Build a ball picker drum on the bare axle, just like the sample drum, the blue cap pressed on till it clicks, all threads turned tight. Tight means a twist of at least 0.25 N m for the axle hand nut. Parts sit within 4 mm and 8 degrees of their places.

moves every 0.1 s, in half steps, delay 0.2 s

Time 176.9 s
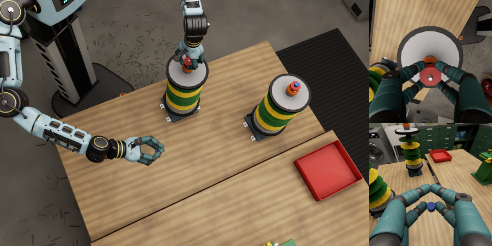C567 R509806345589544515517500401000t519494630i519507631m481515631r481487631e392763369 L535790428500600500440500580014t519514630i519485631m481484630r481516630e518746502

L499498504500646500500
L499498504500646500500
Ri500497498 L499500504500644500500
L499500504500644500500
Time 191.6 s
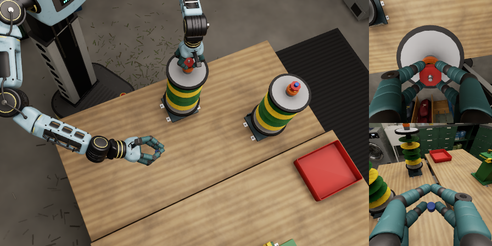C567 R509806346589544515517500401000t519494630i519507631m481515631r481487631e392763369 L535791428500600500400500492015t519515630i519484630m481485630r481516631e517748502

L499498504500642500500
L497498503500642500500
L497498503500640500500
Ri500497498 L497498503500640500500
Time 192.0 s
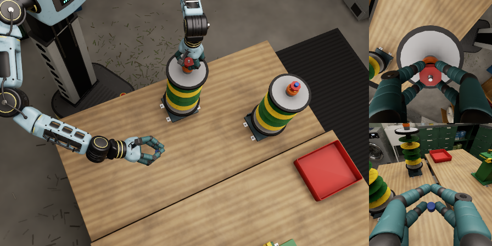C567 R509806346589544515517500401000t519494630i519507631m481515631r481487631e392763369 L535791428500600500424500565015t519515630i519484630m481485630r481516631e518746502

L499498504500640500500e501488498
L499498504500642500500
L499496504500642500500
L499496504500642500500
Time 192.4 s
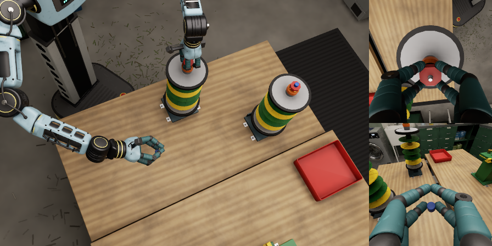C567 R509806346589544515517500401000t519494630i519507630m481515631r481487631e392763369 L535791428500600500491500600015t519515630i519484630m481485630r481516631e518745502

L499498504500640500500
L499498504500640500500e501486496
L499498504500640500500
L499498504500640500500
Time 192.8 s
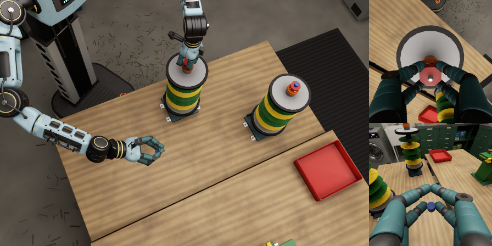C567 R509806345589544515517500401000t519494630i519507630m481515631r481487631e392763369 L535791428500600500563500577015t519515630i519484630m481485630r481516631e518744503

L499496504500640500500
L499498504500642500500
L499498504500642500500
L499498504500642500500
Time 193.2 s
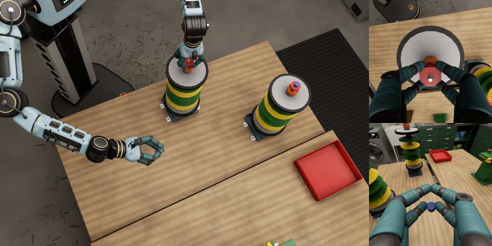C567 R509806345589544515517500401000t519494630i519507630m481515631r481487631e392763369 L535791428500600500599500511015t519515630i519484630m481485630r481516631e519743503

L499498504500640500500e500488497
L499498504500640500500
L499498504498634499500
L497496503498598499500
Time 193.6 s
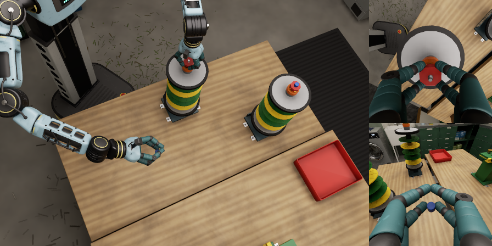C567 R509806345589544515517500401000t519494630i519507630m481515631r481487631e392763369 L535791428500600500578500438015t519515630i519484630m481485630r481516631e519742503

L500496503498556499500
L500496503500522500500
hold
L497498503
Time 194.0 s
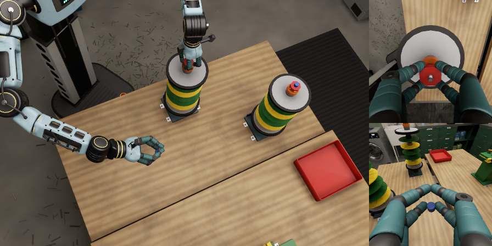C567 R509806346589544515517500401000t519494630i519507630m481515631r481487631e392763369 L535791428501600500537500407015t519515630i519484630m481485630r481516631e519741503

hold
hold
hold
L498496506
hold
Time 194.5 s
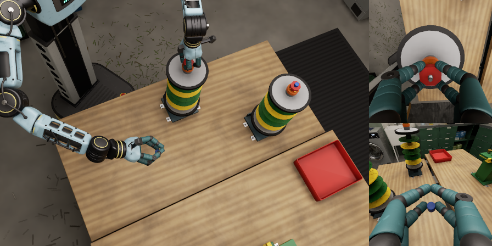C567 R509806346589544515517500401000t519494630i519507630m481515631r481487631e392763369 L535791428500600500536500407015t519515630i519484630m481485630r481516631e519741503

hold
L497496503
hold
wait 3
Lt500497499i500505498m500505498r500494498
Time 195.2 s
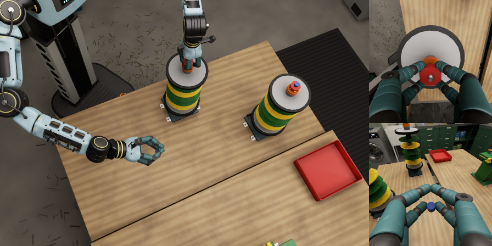C567 R509806346589544515517500401000t519494630i519507630m481515631r481487631e392763369 L535791428500600500536500407017t519516630i519482630m481483631r481517631e519741503

Lt500499500i500499500m500501500r500501500
Lt500502500i500498500m500498500r500502500
Lt500504500i500496500m500496500r500504500
Lt500509500i500492500m500491500r500509500
Lt499510500i500491500m500490500r500509500
Lt499506500i500495500m500494500r500506500
hold
L499500504500476500500
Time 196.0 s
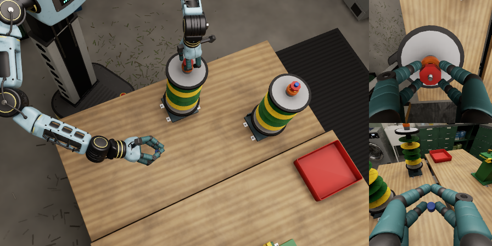C567 R509806346589544515517500401000t519494630i519507630m481515631r481487631e392763369 L535790428500600500536500407034t519525631i519475631m481475631r481525631e519741503

L499500504500436500500
L499498504500396500500
L499498504500372500500e497504497
L499498504500362500500
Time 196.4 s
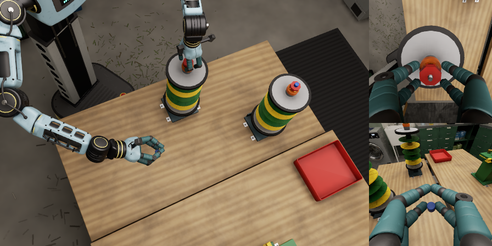C567 R509806346589544515517500401000t519494630i519507630m481515631r481487631e392763369 L535790428500600500552500415036t518526630i519474631m481474631r481526631e519742503

L499500504500360500500
L499500504500358500500
L497500503500358500500e498500493
L497500503500358500500
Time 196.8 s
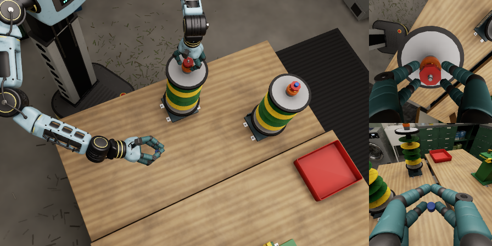C567 R509806346589544515517500401000t519494630i519507630m481515631r481487631e392763369 L535790428500600500596500473036t518526630i519474631m481474631r481526631e519743503

L499498502500360500500
L500498503500360500500
L499498504500360500500
L499498504500358500500
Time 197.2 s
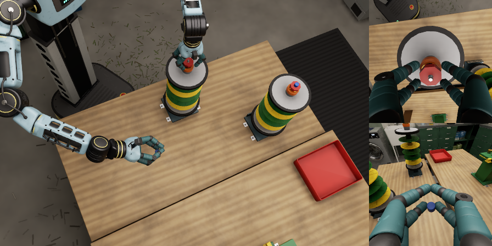C567 R509806346589544515517500401000t519494630i519507630m481515631r481487631e392763369 L535790428500600500587500549036t518526630i519474631m481474631r481526631e519743503

L499498504500358500500
L499500504500358500500e498502496
L499500504500358500500
L499500504500360500500
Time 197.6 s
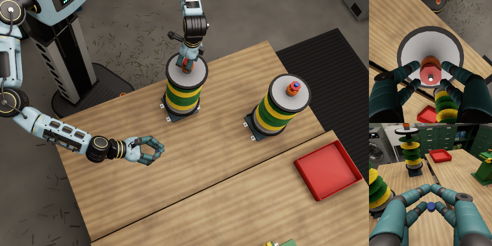C567 R509806346589544515517500401000t519494630i519507630m481515631r481487631e392763369 L535790428499600501527500596036t518526630i519474631m481474631r481526631e518745502

L499498504500360500500
L499498504500360500500
L500498503500358500500
Ri500496499 L499500504500358500500
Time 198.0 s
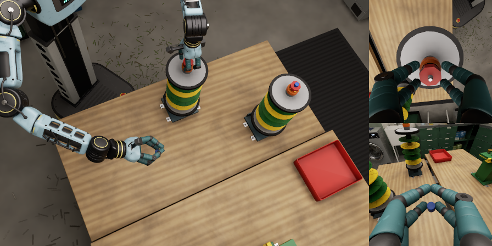C567 R509806346589544515517500401000t519494630i519507630m481515631r481487631e392763369 L535790428499600500452499588036t518526630i519474631m481474631r481526631e518746502

L499500504501358498500e496508499
L499500504500360497500
L497498503500360497500
L497498503498360499500
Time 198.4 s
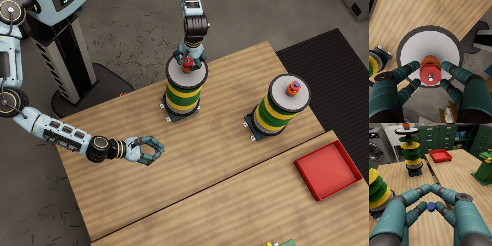C567 R509806346589544515517500401000t519494630i519507630m481515631r481487631e392763369 L535790428499600500404499528036t518526630i519474631m481474631r481526631e518747502

L497498503500358500500
L499500504500358500500e495510493
L499500504500358500500
L500500503498376499500t500489500i500511500m500512500r500488500
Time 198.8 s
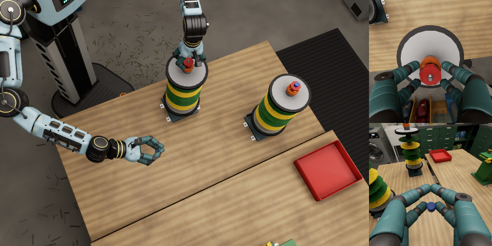C567 R509806346589544515517500401000t519494630i519507631m481515631r481487631e392763369 L535790428500600500412500453036t518526630i519474631m481474631r481526631e517750502

L499498504498410499500
L499498504500446500500t500489500i500511500m500512500r500488500
L499498504500474500500t500499500i500502500m500503499r500497499
L499500504500496500500t500498499i500505498m500507497r500494497
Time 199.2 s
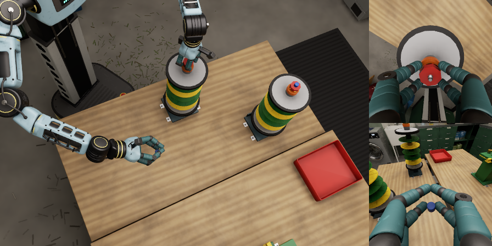C567 R509806346589544515517500401000t519494630i519507631m481515631r481487631e392763369 L535790428500600499458500409019t518517631i519482631m481482631r481518631e517751502

L497500503500514500500t500495497i500510496m500512495r500490495
L499500504500544500500t500494497i500510496
L499498504500580500500m500510496r500490496e503486500
L499498504500612500500
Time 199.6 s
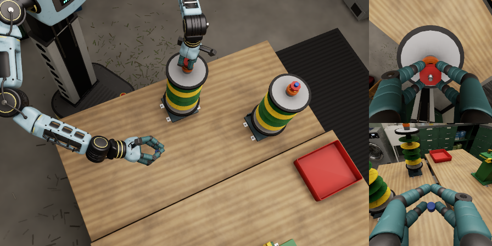C567 R509806345589544515517500401000t519494630i519507631m481515631r481487631e392763369 L535791428500600500460500408016t519516630i519484630m481484631r481516630e517751501

L499498504500632500500
Ri500497498 L499498504500638500500
L500498503499642502500
L499498502499642502500
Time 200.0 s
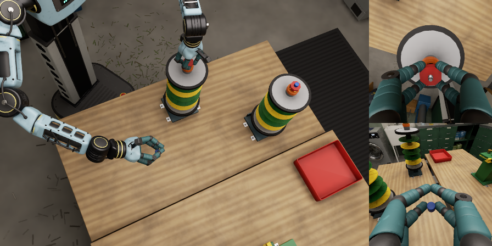C567 R509806346589544515517500401000t519494630i519507631m481515631r481487631e392763369 L535791428500600500416500446016t519516630i519484630m481485630r481516630e517749502

Ri500497499 L497498503499642502500e504482495
L499498504500640500500
L499498504500640500500
L499498504500640500500
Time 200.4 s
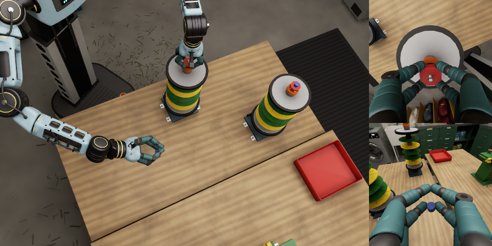C567 R509806346589544515517500401000t519494630i519507630m481515631r481487631e392763369 L535791428500600500402500521016t519516630i519484630m481485630r481516630e518747502

L499498504500642500500
L499498504500642500500
L499498504500642500500
L499498504500642500500e501486496
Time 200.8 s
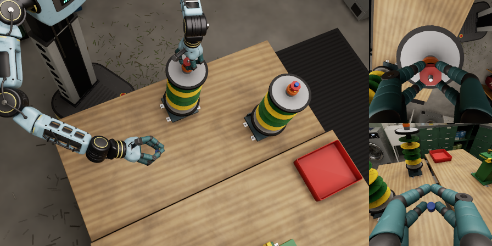C567 R509806346589544515517500401000t519494630i519507630m481515631r481487631e392763369 L535791428500600500445500583016t519516630i519484630m481485630r481516630e518746502

L499498504500642500500
L499498504500640500500
Ri500496499 L499498504500640500500
L497498503500640500500
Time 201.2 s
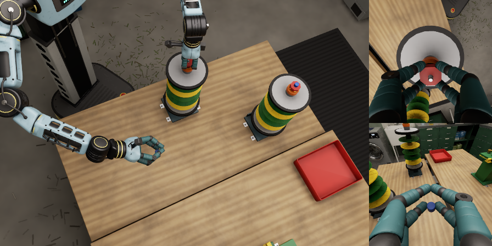C567 R509806346589544515517500401000t519494630i519507630m481515631r481487631e392763369 L535791428500600500520500598016t519516630i519484630m481485630r481516630e518744503

L497498503500642500500
L497498503500642500500e501486493
L499498504500642500500
L499498504500642500500
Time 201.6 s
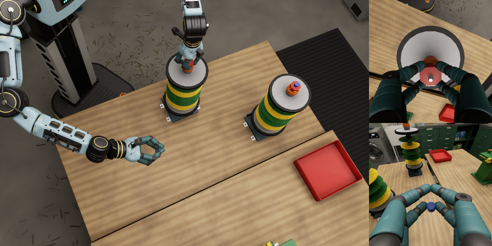C567 R509806346589544515517500401000t519494630i519507631m481515631r481487631e392763369 L535791428500600500583500556016t519516630i519484630m481485630r481516630e519744503

L499498504500642500500
L499498504500642500500
L499498504500640500500
L499498504500640500500
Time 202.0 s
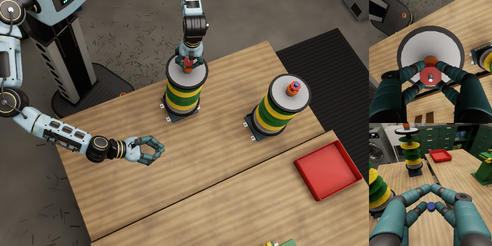C567 R509806346589544515517500401000t519494630i519507631m481515631r481487631e392763369 L535791428500600500598500481016t519516630i519484630m481485630r481516630e519742503

L497498503500640500500e500490494
L497498503498618499500
L499498504498578499500
L500498503
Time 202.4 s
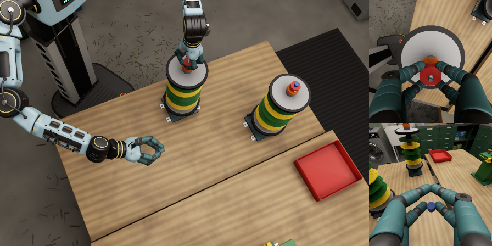C567 R509806346589544515517500401000t519494630i519507631m481515631r481487631e392763369 L535791428500600500557500418016t519516630i519484630m481485630r481516630e519741503

hold
hold
hold
Ri500497498 Lt500496499i500507497m500507497r500492497
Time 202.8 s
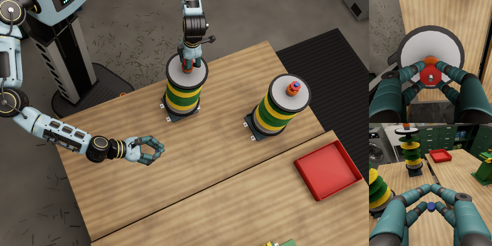C567 R509806346589544515517500401000t519494630i519507631m481515631r481487631e392763369 L535791428500600500536500407016t519516630i519484630m481485630r481516630e519741503

Lt500499500i500502499m500502499r500497499
Lt500501500i500499500m500499500r500501500
Lt500503500i500497500m500497500r500503500
L499498504t500505500i500495500m500495500r500505500
Lt500509500i500491500m500491500r500509500
Lt500507501m500492501
Li500495501r500505501
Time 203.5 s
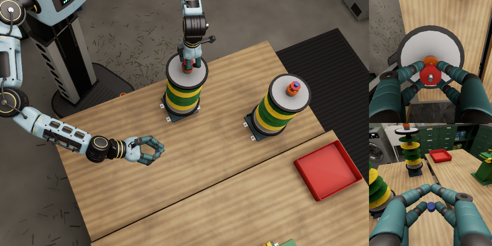C567 R509806346589544515517500401000t519494630i519507630m481515631r481487631e392763369 L535791428501600500536499407024t519520630i519480630m481480630r481520631e519741504

L499498504500492500500
L499498504500456500500m500499500
L499498504500414500500
L497500503500382500500
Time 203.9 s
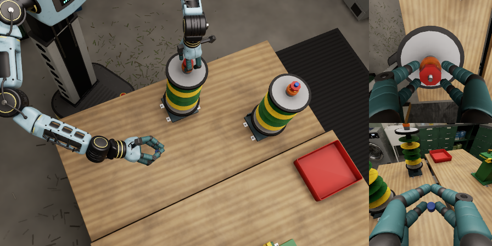C567 R509806346589544515517500401000t519494630i519507630m481515631r481487631e392763369 L535791428501600500537500407036t519526631i519474631m481474631r481526631e519741504

L497500503500366500500
L497500503500362500500e497502495
L499500504500358500500
L500498503500358500500
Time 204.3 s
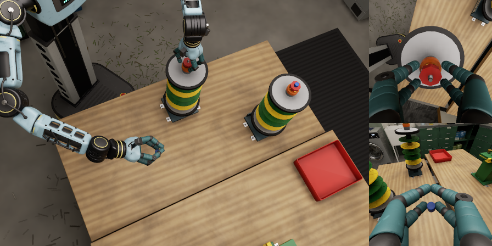C567 R509806346589544515517500401000t519494630i519507630m481515631r481487631e392763369 L535791428501600500584500446036t519526631i519474631m481474631r481527631e519742503

L500498503500358500500
L499498504500360500500
L499500504500360500500e497506497
L499500504498360499500
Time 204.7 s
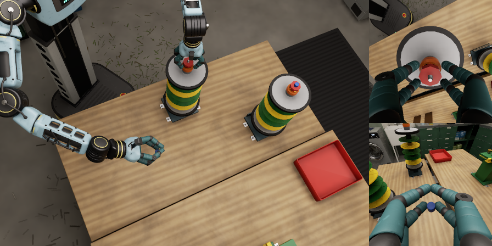C567 R509806346589544515517500401000t519494630i519507630m481515631r481487631e392763369 L535791428500600501598500522036t519526631i519474631m481474631r481526631e519743503

L499498504498358499500
L499498504500358500500
L497498503500358500500e497502495
L497500503500360500500
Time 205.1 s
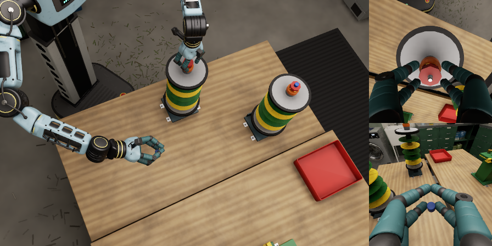C567 R509806346589544515517500401000t519494630i519507630m481515631r481487631e392763369 L535791428500600500554499584036t519526631i519474631m481474631r481526631e518744503

L500498503500360500500
L499500504500360500500
L499498504500358500500
L499500504498358499500
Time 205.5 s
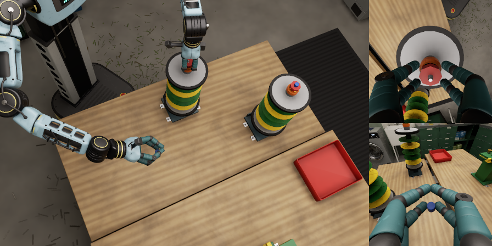C567 R509806345589544515517500401000t519494630i519507630m481515631r481487631e392763369 L535791428500600501480499598036t519526631i519474631m481474631r481526631e518745502

L499498504498358499500e498508496
L499500504498360499500
L499498504500360500500
L497500503500360500500
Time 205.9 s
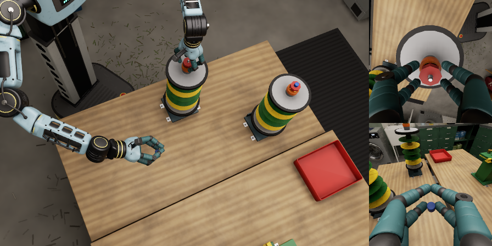C567 R509806346589544515517500401000t519494630i519507630m481515631r481487631e392763369 L535791428500600500417500555036t519526631i519474631m481474631r481526631e518747502

L497500503500358500500e495510493
L497500503498358499500
L499498504498358499500
L499498504500360500500e497506495
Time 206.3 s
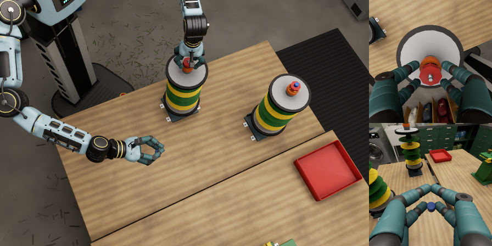C567 R509806346589544515517500401000t519494630i519507630m481515631r481487631e392763369 L535791428499600500402499481036t519526631i519474631m481474631r481526631e517749502

L499500504500364500500t500494500i500506500m500506500r500493500
L500498503500392500500t500488500i500512500m500512500r500487500
L500498503500426500500t500488500i500512500m500512500r500487500
L497498503500462500500t500498500i500503499m500503499r500496499
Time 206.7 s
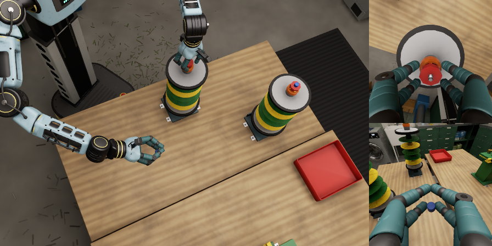C567 R509806346589544515517500401000t519494630i519507630m481515631r481487631e392763369 L535791428500600500443500418031t519523631i519476631m481476631r481524632e517750502

Lt500497498i500507497m500507497r500493497
L499500504500506500500t500494497i500511495m500512495r500489495
L499498504500526500500t500492497i500512496r500488495
L499498504500562500500
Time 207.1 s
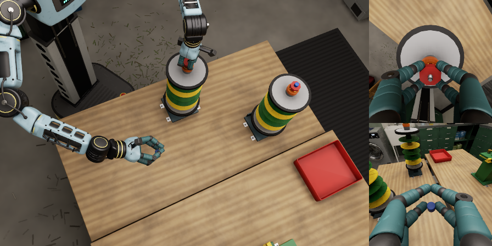C567 R509806346589544515517500401000t519494630i519507630m481515631r481487631e392763369 L535791428500600500464500407017t519517630i519483631m481483630r481516631e517751502

L499498504498598499500
L499498504498624499500t499495498
L499498504500636500500i500511496e503484500
L499498504500640500500
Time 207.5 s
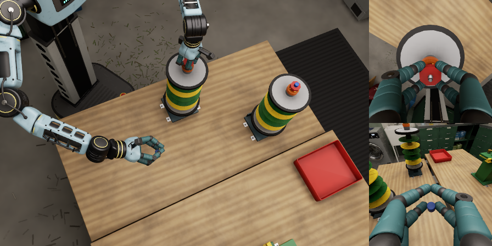C567 R509806346589544515517500401000t519494630i519507630m481515631r481487631e392763369 L535791428500600500434500425015t519515630i519484630m481484630r481515631e517750502

L500498503500640500500
L497498503499640502500
L499498504500640500500
L499498504500640500500e503484497
